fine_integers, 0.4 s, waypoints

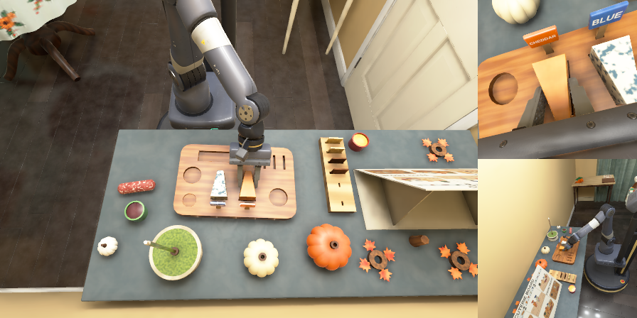R 493 211 55, 59 -3 -81, -5 -100 0, 35. Base. Camera 724 166 734, -41 3 -91, 1 100 2
49265,21096,5506,29719,-682,9667,3495,0,0,0

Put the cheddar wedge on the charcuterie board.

49241,21088,4953,29690,-657,9648,2929,8,-7,4
